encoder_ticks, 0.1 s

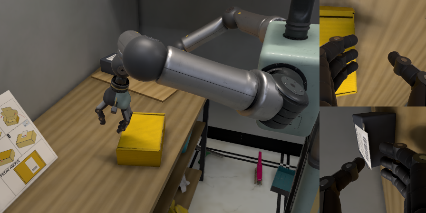R joints 88 54 -120 81 3 -38 -69, 803 -449 95, 91 -23 -34, -33 9 -94, 22, tips 0 -21 145, 23 19 146, 0 18 146, -23 19 147. L joints 117 28 -116 101 -71 6 -5, 596 164 151, 25 6 -97, 94 25 25, 45, tips 0 33 145, 23 -30 147, 0 -30 147, -23 -30 146. Torso joints 689. Base. Camera 108 959 799, 30 -79 -54, -94 -35 -2
3045,2661,686,2965,2081,1618,1267,22,0,-21,145,23,19,146,0,18,146,-23,19,147,3380,2368,724,3193,1235,2116,1994,45,0,33,145,23,-30,147,0,-30,147,-23,-30,146,689,0,0,2048

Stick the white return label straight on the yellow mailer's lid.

3032,2627,699,2902,2069,1647,1280,22,0,-21,145,23,19,146,0,19,147,-23,20,147,3380,2368,724,3193,1235,2116,1994,45,0,32,145,23,-30,147,0,-30,147,-23,-30,146,689,0,0,2048
